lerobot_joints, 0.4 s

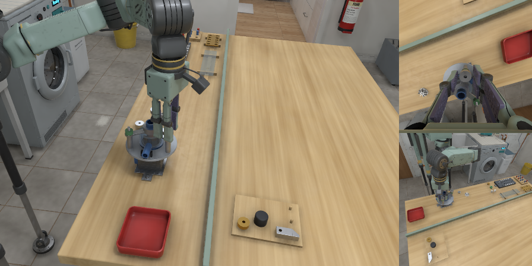R joints -15 107 77 90 73 102 -43, 669 -277 988, 0 0 -100, -57 -82 0, 32. Torso joints 618. Camera 617 -852 1413, 17 78 -60, 98 -16 6
{"j1.pos": -15.5, "j2.pos": 106.6, "j3.pos": 77.0, "j4.pos": 90.1, "j5.pos": 73.1, "j6.pos": 102.4, "j7.pos": -43.4, "grip.pos": 27, "t1.pos": 617.7}

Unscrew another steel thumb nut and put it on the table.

{"j1.pos": -15.2, "j2.pos": 105.6, "j3.pos": 76.3, "j4.pos": 89.9, "j5.pos": 73.7, "j6.pos": 103.3, "j7.pos": 11.1, "grip.pos": 27, "t1.pos": 617.5}
